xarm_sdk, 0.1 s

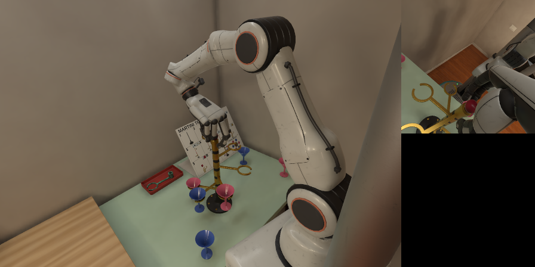R 518 -19 354, 0 -1 -100, -94 -34 0, 42, tips 21 34 176, 34 97 178, 8 98 177, -14 59 87, -31 57 77. Base. Camera -106 367 790, 78 -41 -48, -51 -86 -9
arm.set_servo_cartesian([518.4, -18.8, 354.1, 179.9, -0.3, -70.4])
arm.set_gripper_position(261)
arm.move_thumb(20.6, 34.3, 176.4)
arm.move_index(33.9, 97.2, 177.8)
arm.move_middle(8.3, 97.9, 177.5)
arm.move_ring(-14.1, 59.0, 86.6)
arm.move_little(-30.7, 56.6, 77.5)
base.move(0.0, 0.0, 0.0)

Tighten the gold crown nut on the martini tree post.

arm.set_servo_cartesian([517.2, -19.0, 354.2, 179.8, -0.3, -60.4])
arm.move_thumb(20.8, 33.8, 176.0)
arm.move_index(33.9, 97.1, 177.7)
arm.move_middle(9.3, 97.8, 177.5)
arm.move_ring(-14.1, 55.8, 91.5)
arm.move_little(-30.0, 55.6, 83.2)
base.move(0.1, -0.1, 0.0)
